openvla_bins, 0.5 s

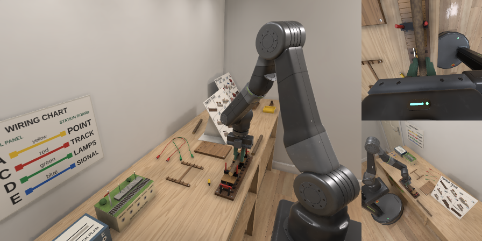R 278 180 986, 6 92 38, 86 14 -49, 20. Base. Camera 651, -6 -92 -38

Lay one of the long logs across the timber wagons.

128 132 128 128 128 128 1 128 128 128
